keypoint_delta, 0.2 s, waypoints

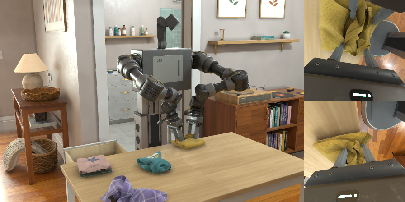R 154 613 1819, 29 96 1, -46 13 88, 47. L 236 612 1854, -17 96 -22, -46 12 88, 59. Base. Camera 1445, 0 21 98, 100 1 0

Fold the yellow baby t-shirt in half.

R499501502496501507504499492 L498501503506499491496501509 B500500500
